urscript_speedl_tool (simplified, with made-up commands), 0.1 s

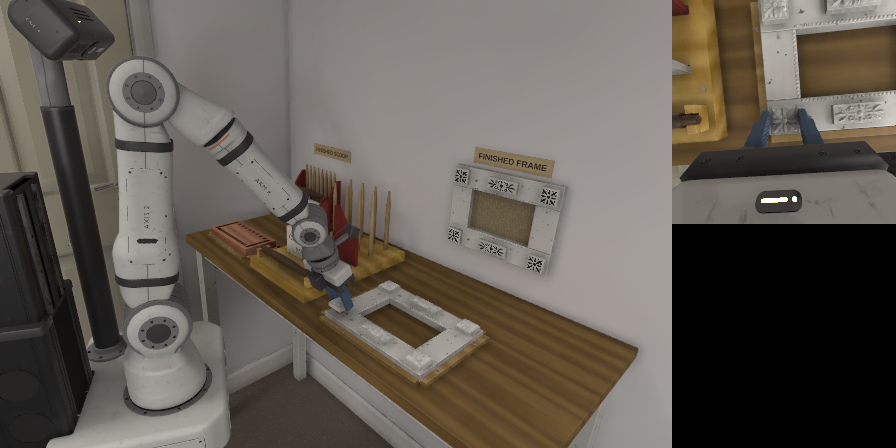R 20 513 842, 30 92 26, 65 0 -76, 39. Base. Camera 564, 1 36 93, 100 -2 0

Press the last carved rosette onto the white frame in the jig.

speedl(in_tool([-0.019, 0.000, 0.045, 0.00, 0.00, 0.00]), a=5)
rq_move(255)
set_base([0.000, 0.000, 0.00])
